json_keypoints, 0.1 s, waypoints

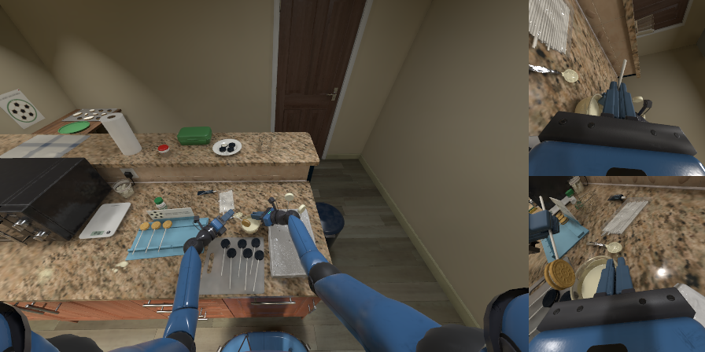R 649 41 974, 39 80 -46, 82 -52 -21, 7. L 615 153 1049, 83 -54 -15, -12 -43 90, 3. Base. Camera 113 -2 1775, 72 -1 -69, -2 -100 0
{"right": {"points": [602.3, -54.6, 1028.7, 638.0, 48.3, 976.6, 660.1, 34.2, 970.9]}, "left": {"points": [516.2, 218.7, 1067.2, 613.8, 148.5, 1059.1, 616.5, 158.5, 1038.2]}, "base": [0.0, 0.0, 0.000]}

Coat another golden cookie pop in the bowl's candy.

{"right": {"points": [601.9, -54.8, 1029.0, 640.1, 46.5, 976.2, 656.9, 35.9, 971.9]}, "left": {"points": [515.4, 219.1, 1067.6, 612.9, 148.3, 1060.8, 615.9, 159.4, 1037.5]}, "base": [0.3, -0.8, 0.000]}
